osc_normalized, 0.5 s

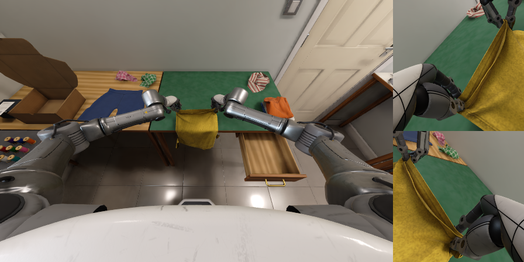R 706 -116 868, 7 4 -100, 84 54 8, 0, tips 18 48 134, 28 58 137, 3 50 134, -11 49 130. L 693 132 868, 7 -5 -100, -85 53 -8, 0, tips 21 -62 130, 25 -74 136, 6 -69 133, -11 -68 131. Base. Head 0 56. Camera 128 0 1496, 55 0 -83, 0 -100 0

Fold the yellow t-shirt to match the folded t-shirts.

[0.014, -0.001, -0.002, 0.001, -0.006, -0.011, 1.00, 0.000, 0.000, 0.000, 0.000, 0.000, 0.000, 0.000, 0.000, 0.000, 0.000, 0.000, 0.000, 0.011, 0.000, -0.003, 0.000, 0.000, 0.000, 1.00, 0.000, 0.000, 0.000, 0.000, 0.000, 0.000, 0.000, 0.000, 0.000, 0.000, 0.000, 0.000, 0.000, 0.000, 0.000, 0.000, 0.000]
